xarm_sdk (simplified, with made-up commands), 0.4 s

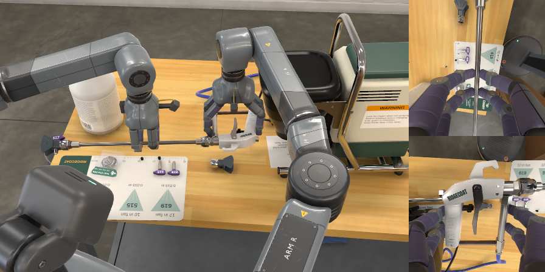R 728 4 216, -3 -5 -100, -40 92 -4, 115, tips 22 -68 177, 22 67 176, -22 69 176, -22 -76 176. L 571 196 229, 5 5 -100, -90 -42 -6, 3, tips 22 11 175, 22 -11 175, -22 -11 174, -22 11 175. Camera -63 -275 1090, 61 29 -74, 40 -91 -2
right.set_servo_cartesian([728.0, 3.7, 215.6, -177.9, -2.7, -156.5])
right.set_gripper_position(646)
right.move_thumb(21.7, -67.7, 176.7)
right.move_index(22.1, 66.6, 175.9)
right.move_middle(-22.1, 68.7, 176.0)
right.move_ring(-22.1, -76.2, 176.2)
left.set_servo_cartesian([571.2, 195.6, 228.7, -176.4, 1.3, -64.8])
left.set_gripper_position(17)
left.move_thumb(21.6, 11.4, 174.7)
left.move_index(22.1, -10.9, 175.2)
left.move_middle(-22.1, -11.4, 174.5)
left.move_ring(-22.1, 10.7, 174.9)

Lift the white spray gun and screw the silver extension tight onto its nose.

right.set_servo_cartesian([721.4, 9.1, 215.5, -178.7, -5.0, -156.5])
right.set_gripper_position(563)
right.move_thumb(21.7, -35.7, 175.2)
right.move_index(22.1, 13.7, 168.9)
right.move_middle(-22.1, 14.7, 170.7)
right.move_ring(-22.1, -14.3, 171.3)
left.set_servo_cartesian([562.9, 199.6, 228.3, -147.5, 1.5, -64.3])
left.set_gripper_position(0)
left.move_thumb(21.8, -17.9, 157.7)
left.move_index(23.1, 29.8, 150.1)
left.move_middle(-21.1, 32.5, 141.6)
left.move_ring(-21.1, -29.5, 148.8)
